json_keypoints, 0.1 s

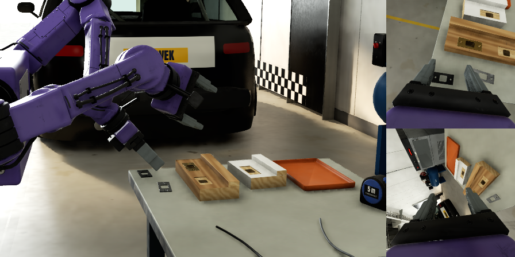R 499 -182 1067, 66 59 -46, -39 -25 -89, 71. L 423 55 891, 67 8 -74, 12 -99 0, 71. Camera 267 -1461 1316, 16 96 -22, 99 -16 1
{"right": {"points": [419.6, -252.9, 1121.7, 517.0, -170.8, 1107.0, 481.5, -193.4, 1026.3]}, "left": {"points": [343.1, 45.1, 979.3, 429.0, 10.1, 890.6, 417.9, 100.4, 890.9]}}

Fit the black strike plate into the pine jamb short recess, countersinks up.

{"right": {"points": [419.5, -252.7, 1121.7, 517.0, -170.6, 1107.0, 481.5, -193.2, 1026.4]}, "left": {"points": [325.8, 53.1, 987.5, 411.6, 18.5, 898.5, 400.4, 108.8, 899.1]}}
